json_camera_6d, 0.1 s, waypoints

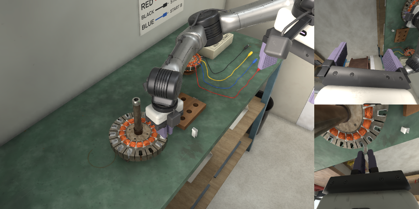R 21 74 810, 1 73 69, 77 -44 46, 12. L 223 -48 457, 0 73 68, -52 -58 63, 94. Base. Camera 746, 0 -73 -68
{"right": {"position": [0.021, 0.074, 0.810], "rotation": [-0.638, -0.524, 0.564, 0.770, -0.442, 0.460], "gripper": 0.012}, "left": {"position": [0.223, -0.048, 0.457], "rotation": [-0.854, 0.356, -0.380, -0.521, -0.581, 0.625], "gripper": 0.094}, "base": [0.000, 0.000, 0.000]}

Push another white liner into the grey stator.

{"right": {"position": [-0.015, 0.099, 0.797], "rotation": [-0.501, -0.592, 0.631, 0.866, -0.344, 0.364], "gripper": 0.009}, "left": {"position": [0.224, -0.048, 0.457], "rotation": [-0.854, 0.356, -0.380, -0.521, -0.582, 0.625], "gripper": 0.094}, "base": [0.000, 0.000, 0.000]}
